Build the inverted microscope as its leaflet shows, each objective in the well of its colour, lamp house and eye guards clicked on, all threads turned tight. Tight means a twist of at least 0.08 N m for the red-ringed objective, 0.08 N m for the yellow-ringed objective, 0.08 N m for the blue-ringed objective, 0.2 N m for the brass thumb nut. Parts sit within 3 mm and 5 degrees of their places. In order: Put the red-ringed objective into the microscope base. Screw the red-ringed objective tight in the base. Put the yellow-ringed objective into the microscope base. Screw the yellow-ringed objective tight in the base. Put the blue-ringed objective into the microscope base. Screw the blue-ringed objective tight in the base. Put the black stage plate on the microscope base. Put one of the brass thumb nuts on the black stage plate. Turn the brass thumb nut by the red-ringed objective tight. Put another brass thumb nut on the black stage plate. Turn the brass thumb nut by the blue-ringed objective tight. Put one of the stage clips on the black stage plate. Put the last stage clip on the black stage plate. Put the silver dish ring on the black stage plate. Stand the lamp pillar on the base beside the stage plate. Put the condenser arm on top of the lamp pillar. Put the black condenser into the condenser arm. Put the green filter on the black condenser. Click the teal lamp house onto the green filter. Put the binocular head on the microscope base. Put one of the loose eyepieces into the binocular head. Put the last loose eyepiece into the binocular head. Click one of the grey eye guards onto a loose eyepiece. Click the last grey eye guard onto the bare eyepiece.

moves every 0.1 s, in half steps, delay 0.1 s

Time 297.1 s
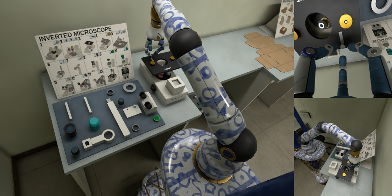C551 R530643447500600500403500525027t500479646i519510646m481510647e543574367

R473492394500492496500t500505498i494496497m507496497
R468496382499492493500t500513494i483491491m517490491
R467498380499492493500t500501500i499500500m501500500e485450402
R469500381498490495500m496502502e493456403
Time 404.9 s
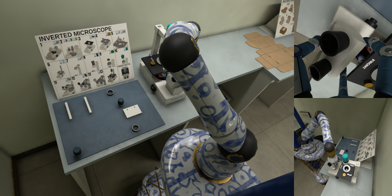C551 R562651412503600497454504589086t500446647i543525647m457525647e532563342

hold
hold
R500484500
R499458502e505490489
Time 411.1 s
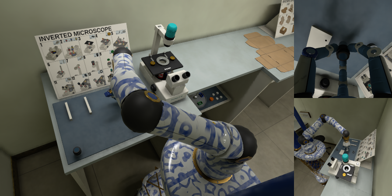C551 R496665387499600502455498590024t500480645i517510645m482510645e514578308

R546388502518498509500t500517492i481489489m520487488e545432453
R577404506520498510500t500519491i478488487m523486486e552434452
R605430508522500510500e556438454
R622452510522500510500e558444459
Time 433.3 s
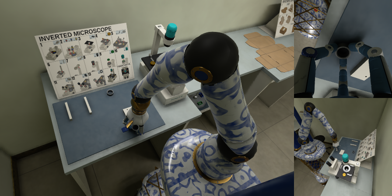C551 R515681355499600500455499589027t500479646i519511646m481511646e543548324

Re523494540
Re519496529
R500498500
R500496500
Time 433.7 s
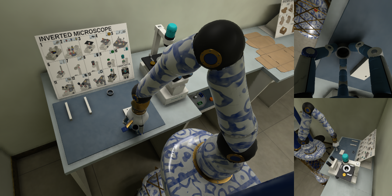C551 R515681355499600500455499590027t500479646i519511646m481511646e546547330

R500492500
R500476500
R501454498
R503424499504500502500
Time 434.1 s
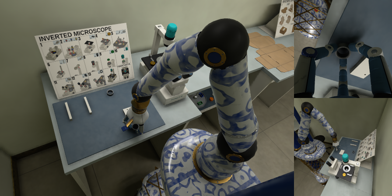C551 R515678355499600500455500589027t500479646i519511646m481511646e548545329

R503396499509500504500
R503382499514500507500
R504378500516500508500
R517382510518500509500
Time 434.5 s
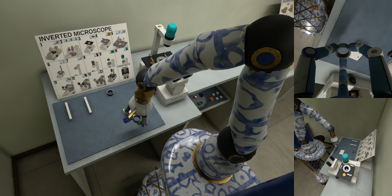C551 R515654355494600508455490589027t500479646i519511646m481511646e572535317

R536390526519500507500
R560414547521500508500i479490489m519487489
R581446563520500510500
R593468574520500510500
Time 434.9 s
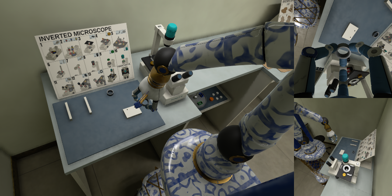C551 R525632363487597523456474586027t500479646i519511646m481511646e598533312

R598480578521500508500
R599486576521500508500
R599488576519500507500
R593492574517500506500
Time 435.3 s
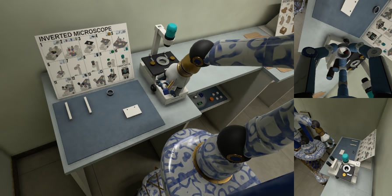C551 R546628380480591536459459581027t500479646i518511646m481511646e614537305

R581496568513502504500
R558506555510502503500
R529518541
R510520525
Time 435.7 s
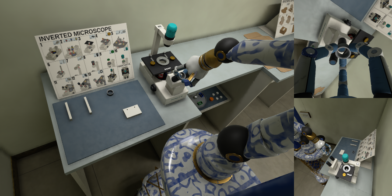C551 R562628393476587543461451578027t500479646i518511646m481511646e617537306

R502510510503500499500
R502502501503500499500
hold
hold
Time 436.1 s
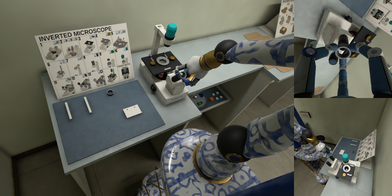C551 R562630395477587544460450577027t500479646i518511646m481511646e615537307

Ri480488489m520488489
hold
R497502501t500526486i469482478m532482477
R494508504t500534478i460477466m540477465
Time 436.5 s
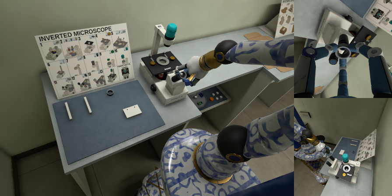C551 R562630395477587544460450577027t500479646i519511646m481511646e614537307

R495512506t500534477i460477464m540476463
R497512507
R497512507
R495512506
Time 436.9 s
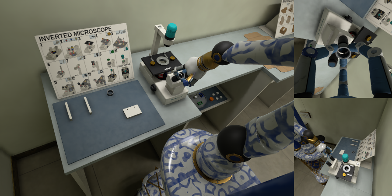C551 R561633396477587544460450577026t500480645i518511646m482511645e611536310

R497514507
R497514507
R497512507
R495518511
